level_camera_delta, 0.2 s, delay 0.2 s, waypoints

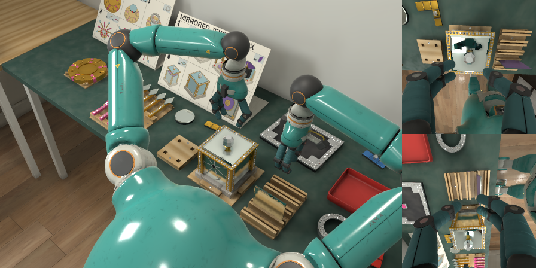R 228 790 699, -1 100 0, -65 -1 -76, 26, tips 0 -22 146, 12 21 146, -12 21 146. L 80 769 849, -1 100 0, 76 0 -66, 47, tips 0 33 146, 12 -31 147, -12 -31 147. Base. Camera 1798, 0 70 71, 100 0 0

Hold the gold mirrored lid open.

R499499499500500500501t500500500i500500501m500500501 L498499500500499499501t500500500i500500500m500500500 B512492505
